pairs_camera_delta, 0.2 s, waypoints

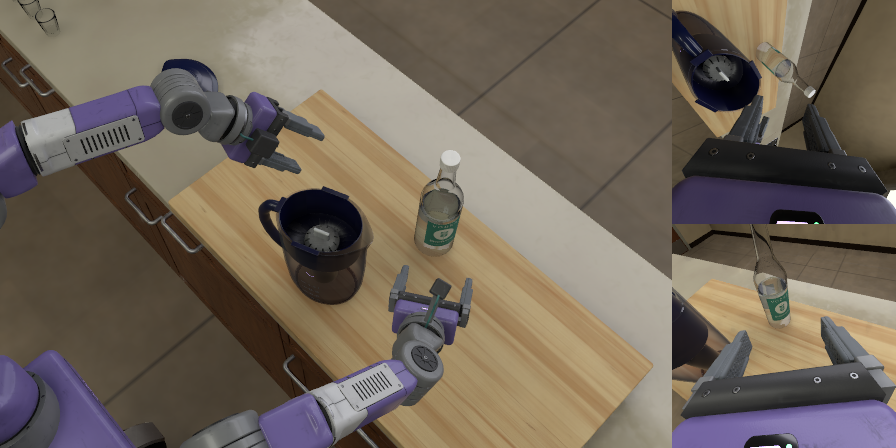R 164 96 1187, 27 -50 82, 96 19 -19, 94. L -51 -117 1120, 71 21 67, 56 -75 -36, 55. Camera 2277, -2 -49 -87

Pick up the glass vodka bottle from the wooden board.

R: position x=+2 y=-24 z=+41 rotation rx=+0.2 ry=-0.7 rz=+1.6 | L: position x=+26 y=+2 z=+9 rotation rx=+16.7 ry=+3.3 rz=+15.6
